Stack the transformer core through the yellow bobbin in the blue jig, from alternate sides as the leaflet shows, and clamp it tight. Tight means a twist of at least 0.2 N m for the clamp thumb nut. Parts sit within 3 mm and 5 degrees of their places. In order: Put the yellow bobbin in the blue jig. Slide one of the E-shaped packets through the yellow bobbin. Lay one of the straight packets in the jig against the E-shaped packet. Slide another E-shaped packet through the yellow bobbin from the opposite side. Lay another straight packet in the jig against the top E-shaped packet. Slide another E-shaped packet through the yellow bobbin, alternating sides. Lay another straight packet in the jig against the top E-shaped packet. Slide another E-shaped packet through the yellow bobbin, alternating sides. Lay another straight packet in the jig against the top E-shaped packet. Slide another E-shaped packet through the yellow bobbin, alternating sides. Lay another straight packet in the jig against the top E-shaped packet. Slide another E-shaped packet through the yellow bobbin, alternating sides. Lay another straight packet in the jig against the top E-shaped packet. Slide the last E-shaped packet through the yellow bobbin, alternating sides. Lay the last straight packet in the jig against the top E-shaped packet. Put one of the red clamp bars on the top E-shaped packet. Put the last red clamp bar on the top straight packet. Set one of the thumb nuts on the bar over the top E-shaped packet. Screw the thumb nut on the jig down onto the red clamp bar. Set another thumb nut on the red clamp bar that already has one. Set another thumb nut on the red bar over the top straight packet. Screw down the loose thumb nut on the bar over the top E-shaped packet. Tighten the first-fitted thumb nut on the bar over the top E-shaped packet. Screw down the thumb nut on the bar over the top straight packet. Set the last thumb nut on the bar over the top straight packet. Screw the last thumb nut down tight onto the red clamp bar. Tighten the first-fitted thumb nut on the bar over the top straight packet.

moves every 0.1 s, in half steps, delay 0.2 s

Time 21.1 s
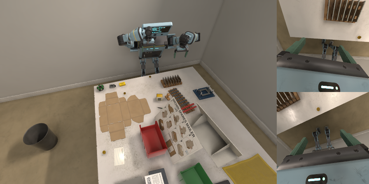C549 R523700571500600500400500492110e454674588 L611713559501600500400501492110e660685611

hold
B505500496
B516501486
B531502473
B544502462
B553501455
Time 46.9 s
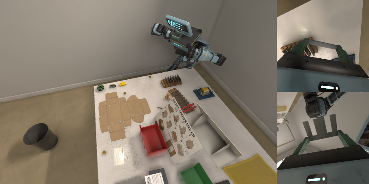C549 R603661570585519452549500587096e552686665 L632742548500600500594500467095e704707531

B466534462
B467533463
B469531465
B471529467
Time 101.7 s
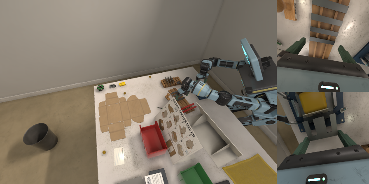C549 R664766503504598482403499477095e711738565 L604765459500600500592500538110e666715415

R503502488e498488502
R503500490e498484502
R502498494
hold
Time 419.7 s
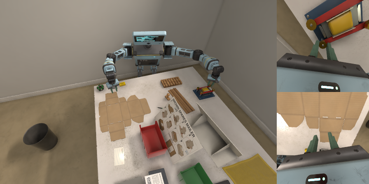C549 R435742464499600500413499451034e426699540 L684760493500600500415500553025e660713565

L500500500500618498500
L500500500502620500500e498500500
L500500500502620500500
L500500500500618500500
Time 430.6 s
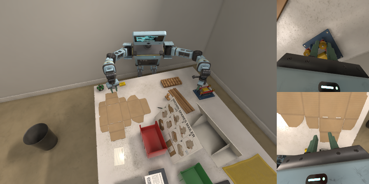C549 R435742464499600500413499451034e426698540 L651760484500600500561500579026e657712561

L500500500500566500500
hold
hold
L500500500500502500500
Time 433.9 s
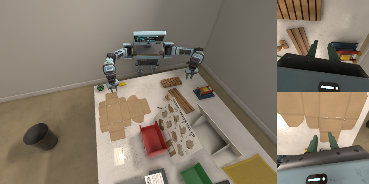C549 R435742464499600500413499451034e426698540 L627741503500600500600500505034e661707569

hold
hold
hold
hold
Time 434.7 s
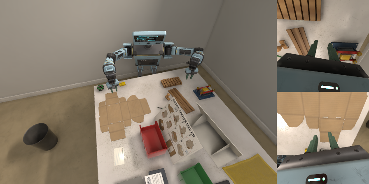C549 R435742464499600500413499451034e426698540 L627741503500600500600500505034e661707569

done
